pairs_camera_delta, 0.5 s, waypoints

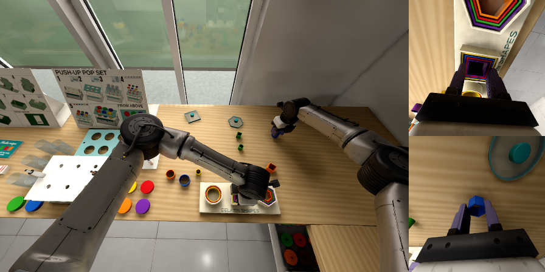R 379 -23 705, 0 54 84, 98 -17 10, 32. L 138 222 524, 0 54 84, -2 84 -54, 43. Base. Camera 627, 0 -54 -84

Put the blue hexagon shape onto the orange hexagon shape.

R: position x=-25 y=+20 z=-79 rotation rx=+0.2 ry=-6.0 rz=-9.1 grip=-1 | L: position x=-98 y=-32 z=+1 rotation rx=+0.0 ry=+0.2 rz=+0.0 grip=+12 | base forward=+0 left=+0 turn_left=+0.0
